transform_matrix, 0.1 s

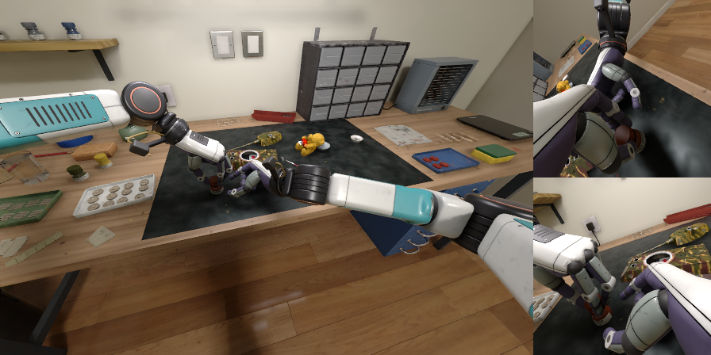R 550 1 27, 12 86 -50, 99 -14 0, 27, tips 15 16 122, 15 79 123, 6 36 87, -8 32 78, -18 32 71. L 558 46 42, 1 0 -100, 11 99 0, 19, tips 15 -29 121, 24 -61 122, 6 -65 122, -8 -29 65, -17 -31 57. Camera 185 -17 357, 74 -15 -65, -20 -98 0
right matrix: 0.070 0.990 0.119 0.550 0.495 -0.138 0.858 0.001 0.866 -0.001 -0.500 0.027; gripper: 0.027; thumb: 0.015 0.016 0.122; index: 0.015 0.079 0.123; middle: 0.006 0.036 0.087; ring: -0.008 0.032 0.078; little: -0.018 0.032 0.071
left matrix: -0.994 0.112 0.009 0.558 0.112 0.994 0.003 0.046 -0.009 0.005 -1.000 0.042; gripper: 0.019; thumb: 0.015 -0.029 0.121; index: 0.024 -0.061 0.122; middle: 0.006 -0.065 0.122; ring: -0.008 -0.029 0.065; little: -0.017 -0.031 0.057

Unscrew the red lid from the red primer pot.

right matrix: 0.071 0.990 0.119 0.551 0.496 -0.139 0.857 0.001 0.865 -0.002 -0.501 0.027; thumb: 0.015 0.016 0.123; index: 0.015 0.080 0.123; middle: 0.006 0.036 0.086; ring: -0.008 0.031 0.078
left matrix: -0.966 -0.258 -0.002 0.558 -0.258 0.966 0.003 0.047 0.001 0.003 -1.000 0.035; gripper: 0.005; thumb: 0.018 -0.057 0.109; index: 0.021 -0.048 0.118; middle: 0.005 -0.050 0.116; ring: -0.008 -0.029 0.063; little: -0.016 -0.031 0.057
